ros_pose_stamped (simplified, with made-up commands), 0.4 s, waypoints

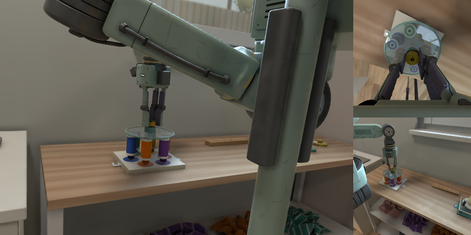R 578 106 127, 0 0 -100, 39 -92 0, 27. Base. Camera -125 406 280, 86 -47 -18, -46 -88 9
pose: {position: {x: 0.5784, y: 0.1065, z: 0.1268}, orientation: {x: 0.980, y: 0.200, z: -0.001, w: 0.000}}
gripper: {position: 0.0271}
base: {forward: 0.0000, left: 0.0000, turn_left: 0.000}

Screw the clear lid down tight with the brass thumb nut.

pose: {position: {x: 0.5792, y: 0.1065, z: 0.1274}, orientation: {x: 0.984, y: -0.178, z: 0.000, w: 0.000}}
gripper: {position: 0.0192}
base: {forward: -0.0005, left: -0.0008, turn_left: 0.000}
